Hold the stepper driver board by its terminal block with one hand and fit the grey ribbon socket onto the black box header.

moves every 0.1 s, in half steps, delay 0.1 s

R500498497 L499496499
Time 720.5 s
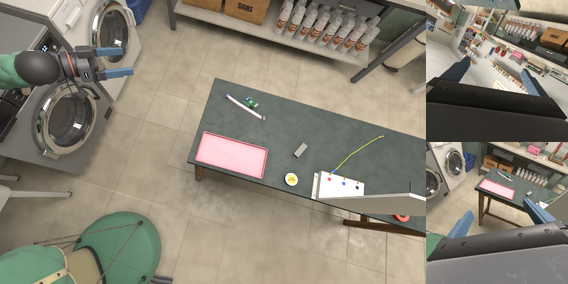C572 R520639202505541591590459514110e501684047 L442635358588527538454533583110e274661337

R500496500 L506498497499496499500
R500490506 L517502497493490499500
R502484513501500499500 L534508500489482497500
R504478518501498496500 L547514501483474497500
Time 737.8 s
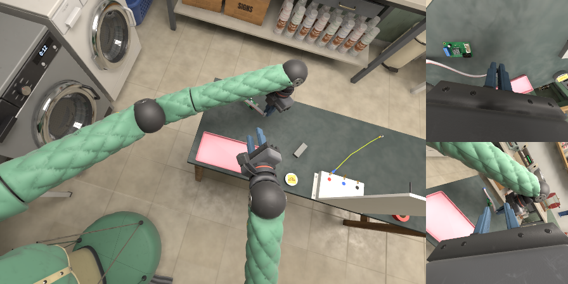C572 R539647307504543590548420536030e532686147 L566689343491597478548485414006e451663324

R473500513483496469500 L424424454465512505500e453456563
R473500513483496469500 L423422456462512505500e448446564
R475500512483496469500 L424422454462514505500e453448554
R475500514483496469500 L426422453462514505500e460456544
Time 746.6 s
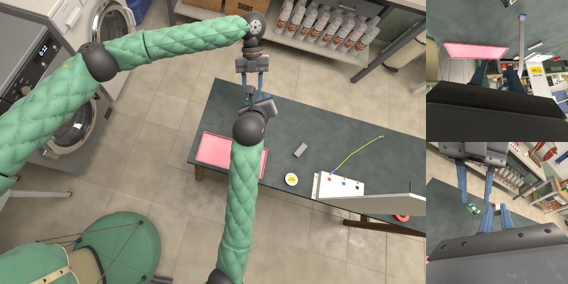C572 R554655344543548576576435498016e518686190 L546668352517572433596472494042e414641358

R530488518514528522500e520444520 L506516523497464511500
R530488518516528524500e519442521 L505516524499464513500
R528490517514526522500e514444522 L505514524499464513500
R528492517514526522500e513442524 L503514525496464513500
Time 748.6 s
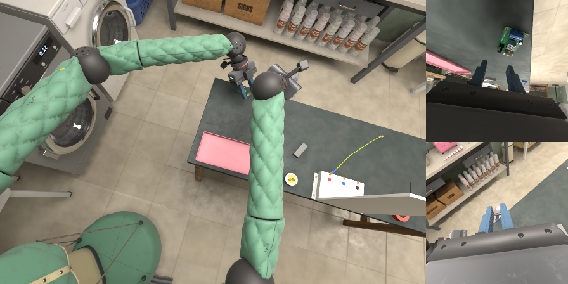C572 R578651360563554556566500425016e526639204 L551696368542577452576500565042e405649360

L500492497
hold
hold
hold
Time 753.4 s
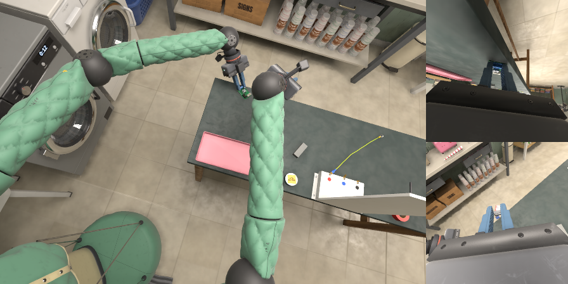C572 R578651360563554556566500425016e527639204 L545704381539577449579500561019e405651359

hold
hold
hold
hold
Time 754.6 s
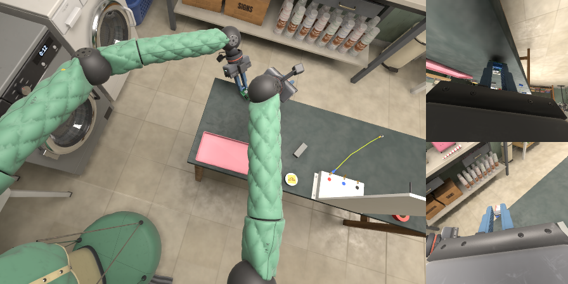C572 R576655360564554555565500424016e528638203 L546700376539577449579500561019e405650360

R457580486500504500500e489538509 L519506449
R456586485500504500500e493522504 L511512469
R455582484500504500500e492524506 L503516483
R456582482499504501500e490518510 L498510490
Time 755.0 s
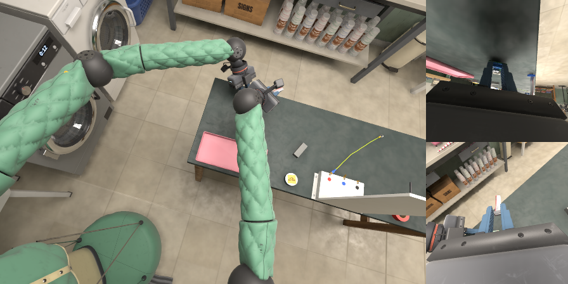C572 R568672357565554553563500423016e528643200 L551702365539577449579500561019e406651359

R455584484499504501500e486526514 L498506493
R460576486e486522514
R467566491499502501500e485510521
R476548499e482506524
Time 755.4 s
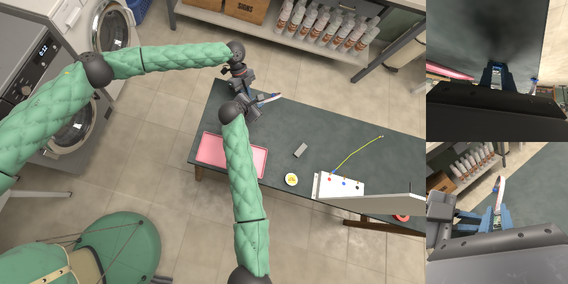C572 R559690354566555552561500421016e528646199 L551704364539577449579500561019e406653359

R484530504e479512530 L500498497
R493516504
R496508501
hold
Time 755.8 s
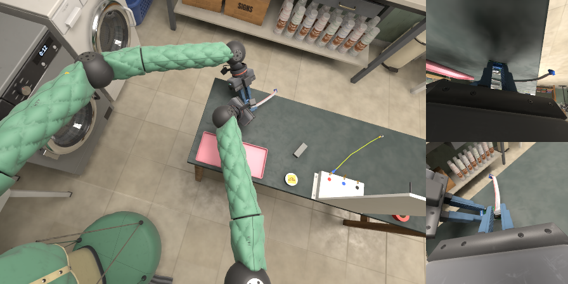C572 R555698355566555551561500421016e527646202 L551704364539577449579500561019e406652359

hold
hold
hold
hold
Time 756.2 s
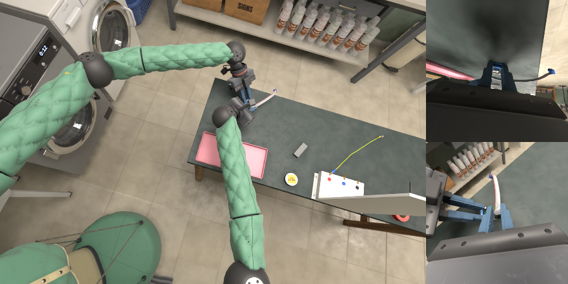C572 R555698355566555551561500421016e527647202 L551704364539577449579500561019e406652359

hold
hold
hold
hold
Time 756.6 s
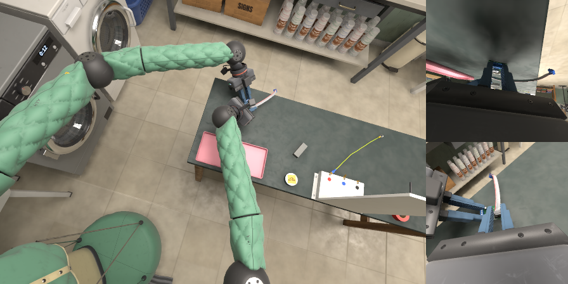C572 R555698356566555551561500421016e527647202 L551704364539577449579500561019e406652359

hold
hold
hold
R499502499503502500500e488504519
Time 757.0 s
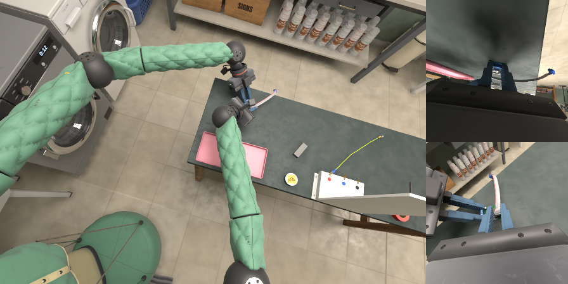C572 R555698356566555551561500421016e527647202 L551704364539577449579500561019e406652359

R499506499503504500500e486498523
R499504499501502499500e486494526
R499502499e488492521
R497504497
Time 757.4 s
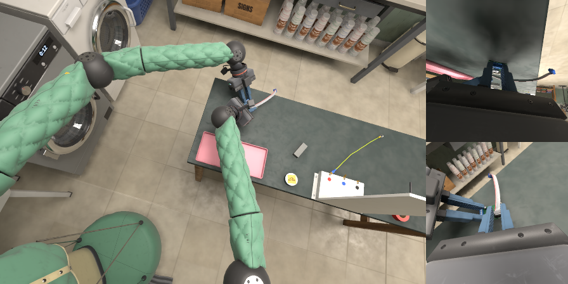C572 R555700356567554550560501420016e526645203 L551704364539577449579500561019e406653359

R499506496
hold
hold
hold
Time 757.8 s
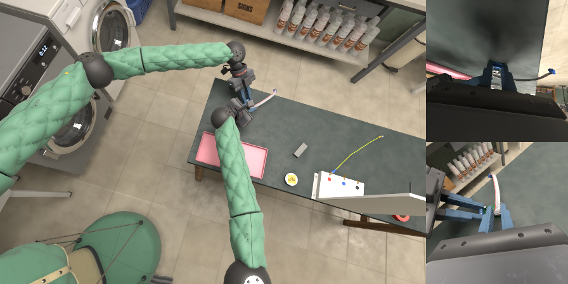C572 R555700356567554551560501420016e526644203 L551704364539577449579500561019e406653359

R499508499
R499512499
R499516499
R500518497
R500520497
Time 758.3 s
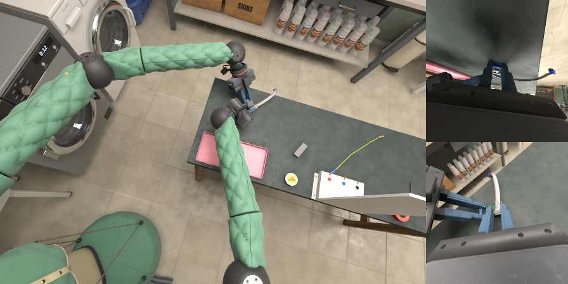C572 R555701356568553551560501420016e526644204 L551704364539577449579500561019e406653358

R500520497
hold
hold
hold
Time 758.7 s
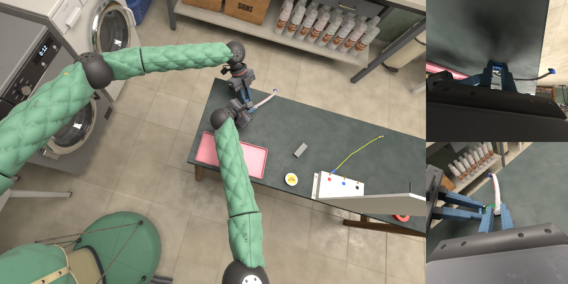C572 R555701356568553551560501420016e526645204 L551704364539577450579499561019e407653358

hold
R500512497
R500506497
R500500497
R500494497
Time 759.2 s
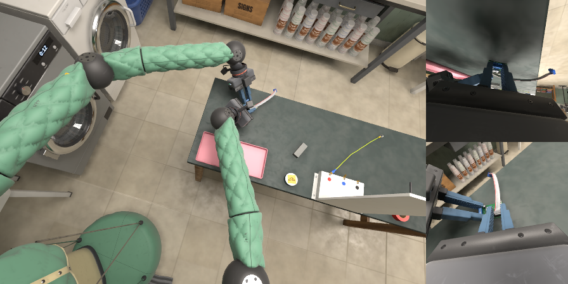C572 R555701356568553551560501420016e526645204 L551704364539577449579500561019e407653358

hold
hold
hold
hold
R499492496
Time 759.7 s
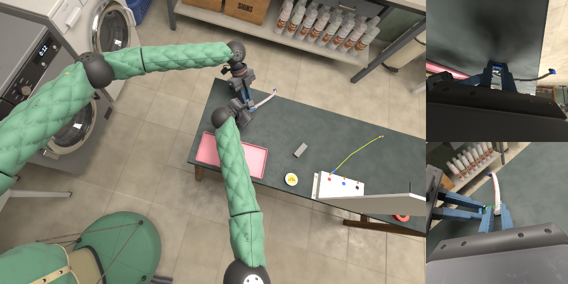C572 R555701356567555550560501420016e526644203 L551704365539577449579500561019e406653359

hold
hold
hold
R497492497500500500510 L499500496503500500511
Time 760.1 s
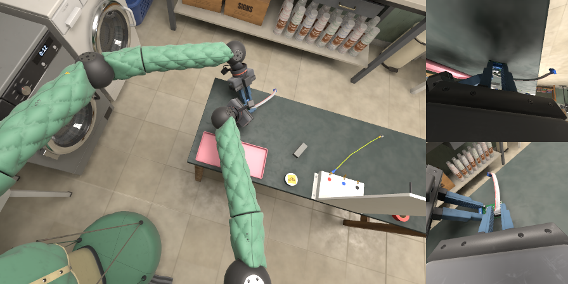C572 R555701356567555550560501420016e526644203 L551704364539576449579500561019e406653359

R499494499500500500508
R499494499
hold
hold
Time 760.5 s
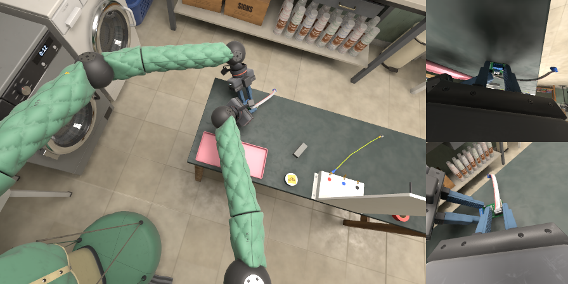C572 R555700356567555550560500420024e526644203 L551704364539577449579500561030e406653359

hold
R493490490 L496486501
R481474482 L489468511
R470452465e513482487 L475444517
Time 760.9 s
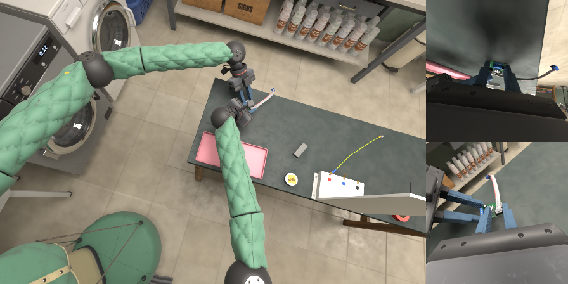C572 R554699354567555550560501420024e527643202 L550702365539577449579500561030e405652359

R461436445e524474470 L455426518
R459428430e531472454 L439416519500500500510
R457428424e529472456 L435412518
R462436430500500500510e524474459 L442422516500500500520e468472516
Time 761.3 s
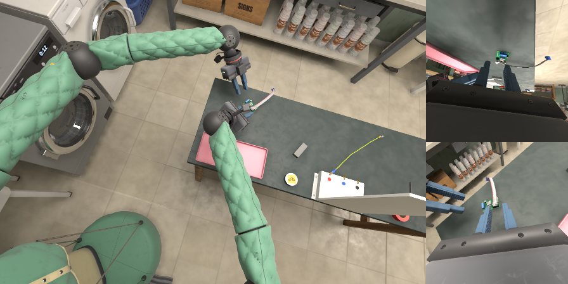C572 R546687344567554551560501420024e533637194 L541688369539577450579499561030e397647363

R471452447e515482473 L453444510
R484468465 L470462507
R494484483 L487482502
hold
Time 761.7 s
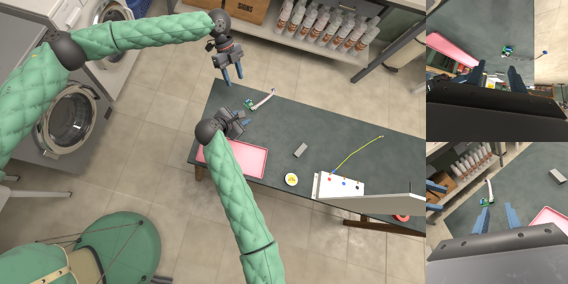C572 R541678334567554551560501420034e538631185 L532678372539577450579499561050e388641367

R499498499
L499496496
hold
hold
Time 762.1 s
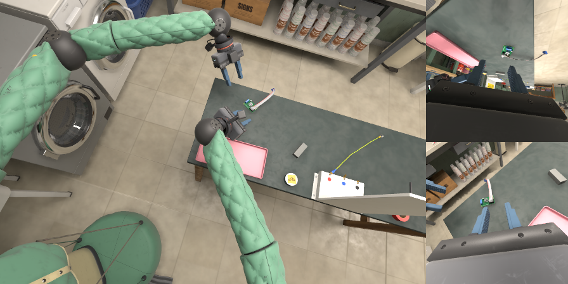C572 R541678334567555551560501420034e538631185 L532678372539577449579500561050e387641367

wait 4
R499498499
L500496497
hold
R500498497
hold
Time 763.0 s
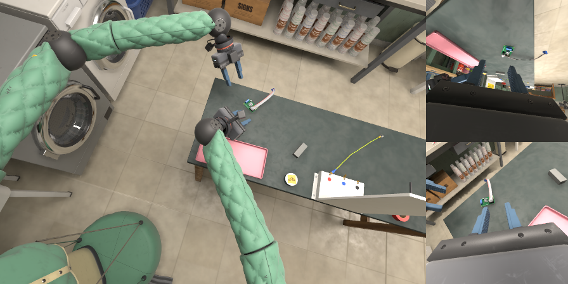C572 R541679334567555550560501420034e538631185 L532678372539577449579500561050e388641367

hold
hold
hold
hold
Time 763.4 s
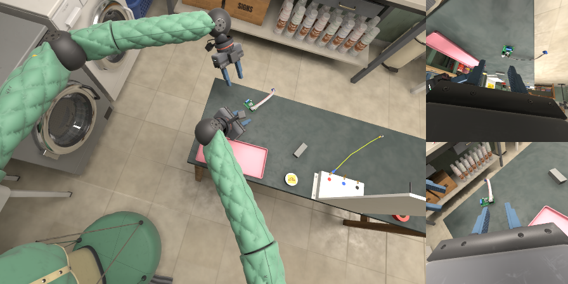C572 R541679334567555550560501420034e538631185 L532678372539577449579500561050e388641367

hold
hold
hold
hold
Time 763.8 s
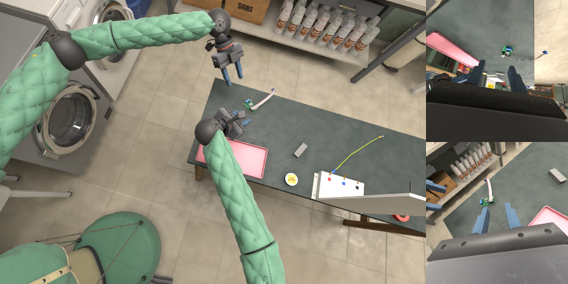C572 R541679334567555550560501420034e538631185 L532678372539577449579500561050e388641367

done
